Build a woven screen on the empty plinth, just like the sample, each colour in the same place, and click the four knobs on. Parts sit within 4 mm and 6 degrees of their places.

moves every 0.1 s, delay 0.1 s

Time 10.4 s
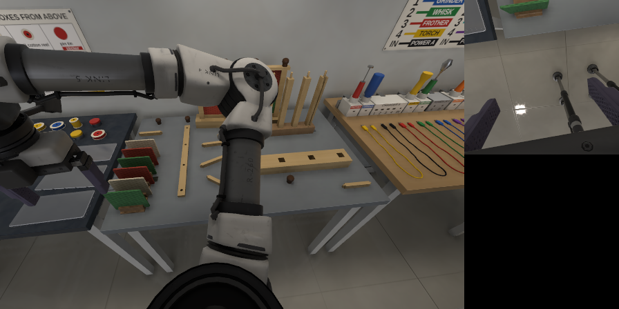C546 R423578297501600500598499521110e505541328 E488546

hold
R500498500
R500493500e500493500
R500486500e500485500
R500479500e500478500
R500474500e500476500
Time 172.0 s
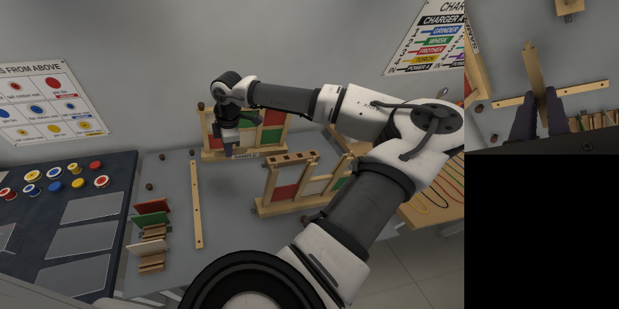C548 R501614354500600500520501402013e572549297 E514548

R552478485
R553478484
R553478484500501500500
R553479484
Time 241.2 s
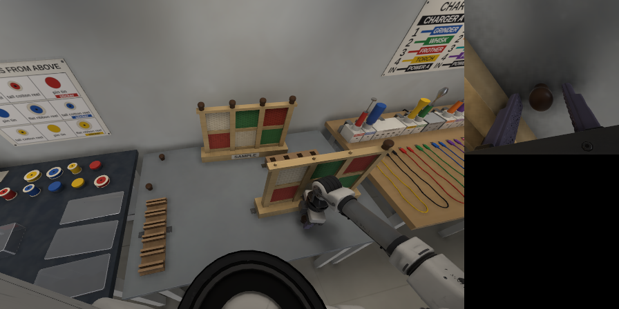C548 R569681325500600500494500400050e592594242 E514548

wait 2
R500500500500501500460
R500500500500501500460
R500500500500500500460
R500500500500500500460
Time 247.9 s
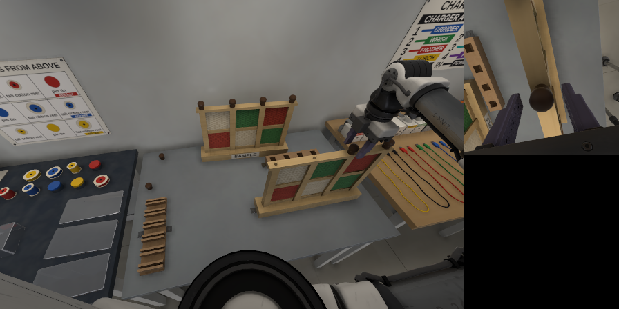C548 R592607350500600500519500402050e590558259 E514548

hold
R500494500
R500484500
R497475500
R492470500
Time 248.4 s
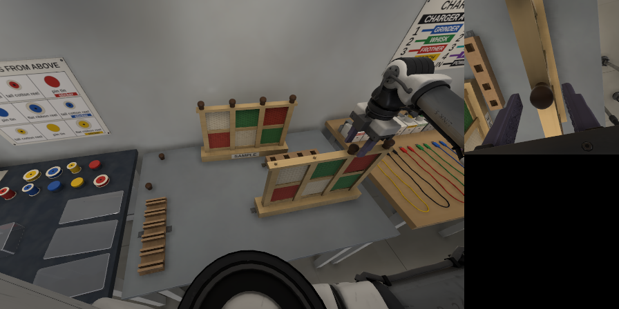C548 R592603350500600500519501402050e589555260 E514548

R480475502500501502500
R465488504499503503500
R452500505499504504500
R443506506499505504500
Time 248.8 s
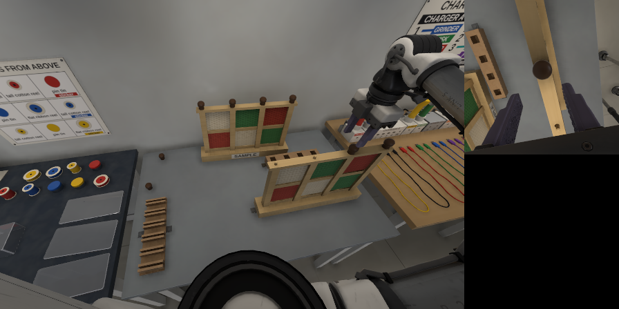C548 R582595351498600500517500401050e588552262 E514548

R440507506500505505500
R439507506500505506500
R439507507500505506500
R439508507500505505500
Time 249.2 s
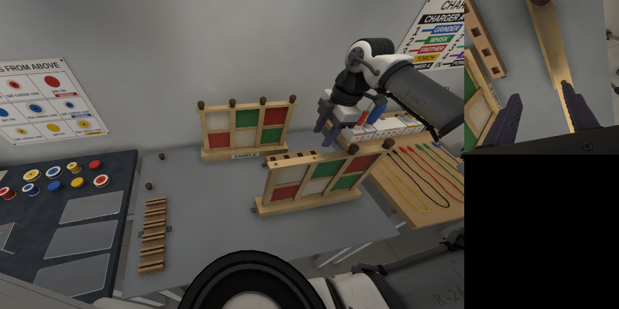C548 R559598353491600500510501400050e587552267 E514548

R438508508500505505500
R439507508500505506500e492498524
R439507509499505506500
R440507511500505505500
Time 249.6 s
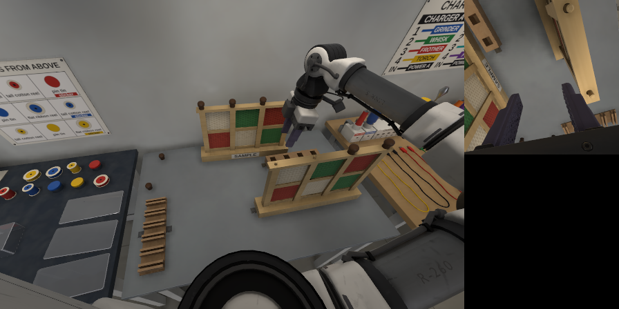C548 R535601356484599501502501400050e584552277 E514548

R440508512500505505500
R441507514500505505500
R441507515500505505500
R441507517501505505500
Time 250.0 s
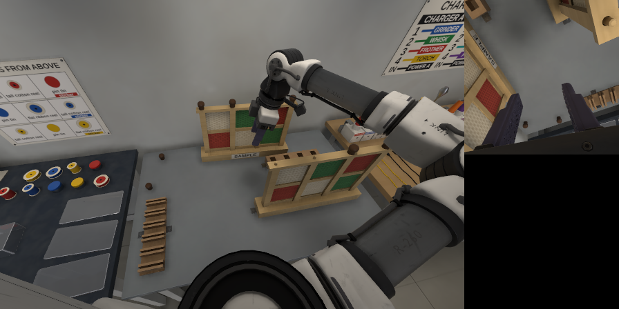C548 R511604361478598501495500400050e578552291 E514548

R441508519501505505500
R442507521501505505500
R443507522501505505500
R444507523501504505500
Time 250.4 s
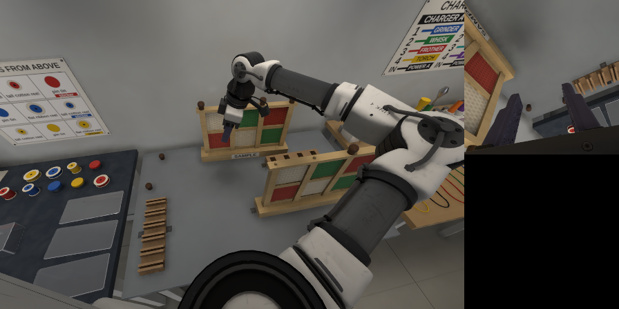C548 R487607369472596504488500401050e567554305 E514548

R444507524501504505500
R445507526501505505500
R445507527501505505500
R446507528501505505500
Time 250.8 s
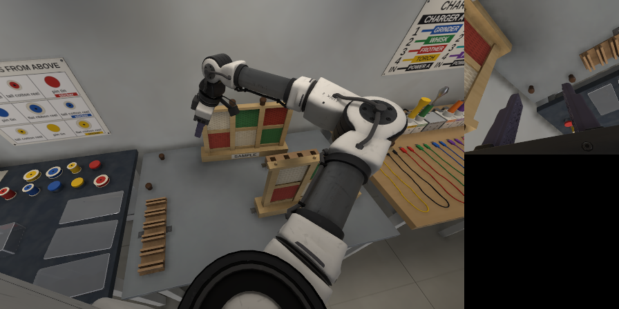C548 R465610379467594506482500402050e553557319 E514548

R446507528502505504500
R446507529502505504500
R447508528502504504500
R448511528501504505500
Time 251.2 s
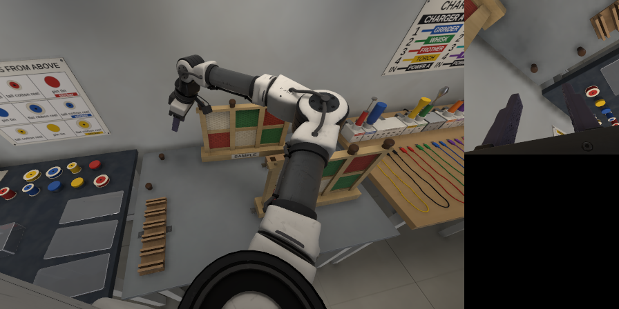C548 R443613390462592510476500403050e535560329 E514548

R451518526501505504500
R455526524501505504500
R463534521502504503500
R472542517
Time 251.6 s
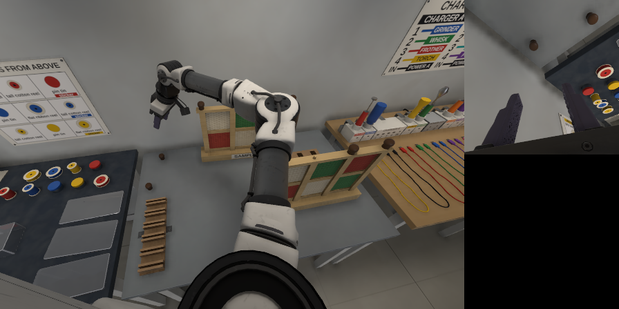C548 R424621399457589513470499405050e518568335 E514548

R480547512501502502500
R488549508
R495550505
R499550502
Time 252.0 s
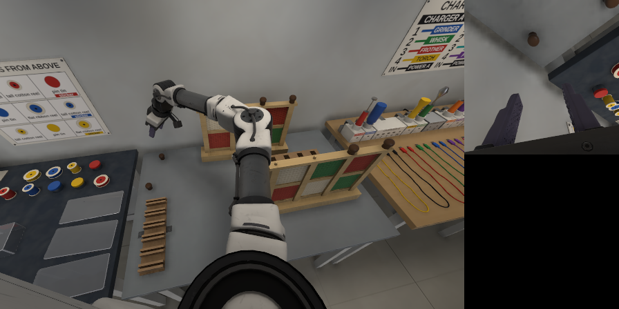C548 R416639404456588514468499405050e510579337 E514548

R500550500
R501549500
R500543500
R500534500
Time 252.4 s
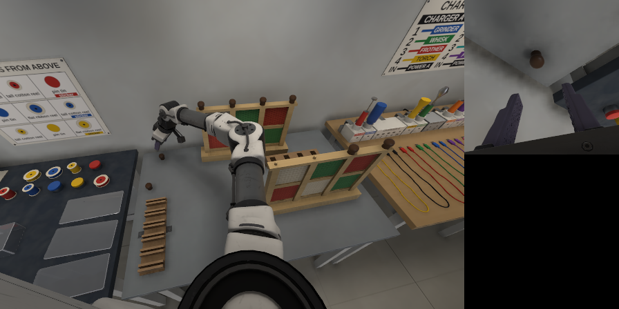C548 R416659404455588514468499405050e508590336 E514548

R500521500
R501510500
hold
hold
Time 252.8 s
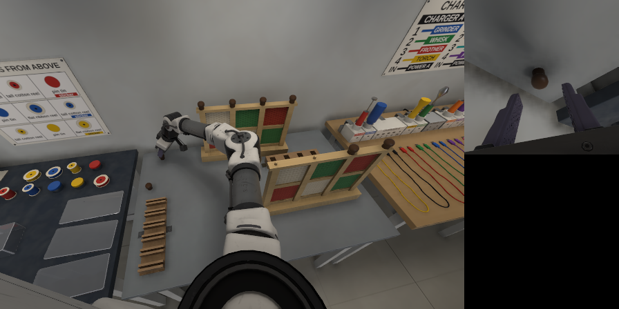C548 R416666404455588515468500405050e507593336 E514548

R496507502
R492516505
R487526506
R486529506
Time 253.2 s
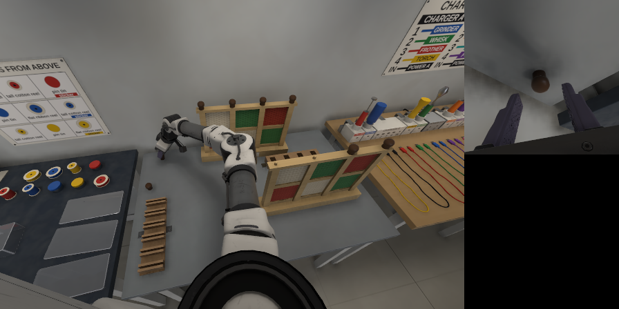C548 R413672406455588515468500405050e501596335 E514548

R487526504
R491519504
R495510502
hold
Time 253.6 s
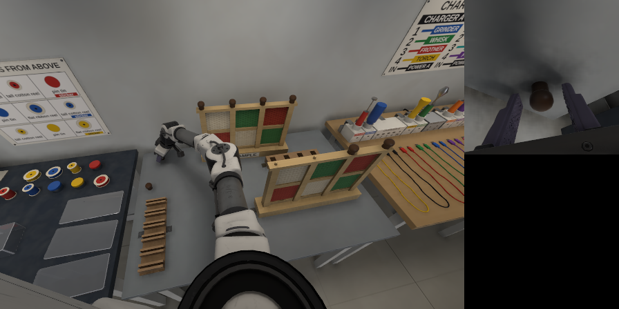C548 R409680407455588515468499405050e492602333 E514548

hold
R500500500500500500460
R500500500500500500460
R500500500500500500460
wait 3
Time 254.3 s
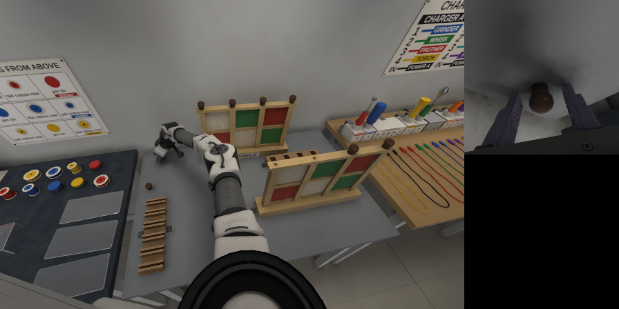C548 R409680407455588515468500405050e492602333 E514548

hold
R500500500500500500460
hold
hold
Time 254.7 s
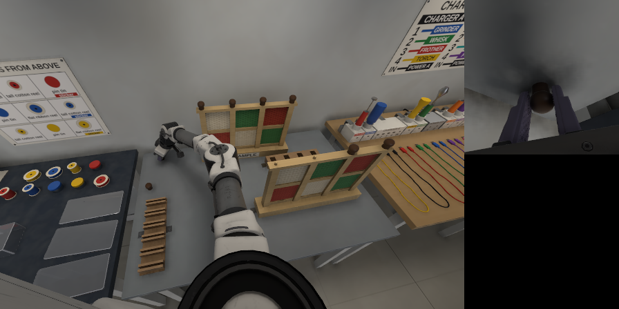C548 R409680407455588515468500405026e492602333 E514548

R500498500
R500490500
R502479499
R510468494500499500500
R520462488500498500500
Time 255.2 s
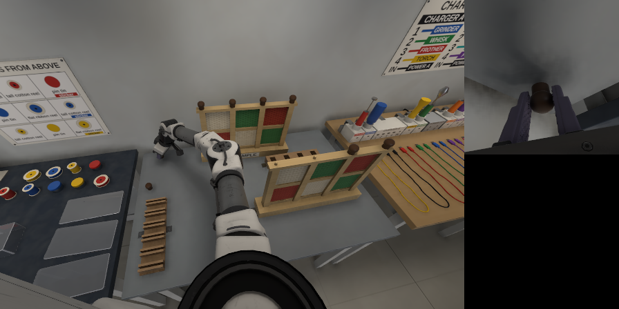C548 R410673406455588515468500405026e498597335 E514548

R532463481500497500500
R540466475500496500500e561472500
R545469472500495500500e563473494
R546469472499495500500e558475490
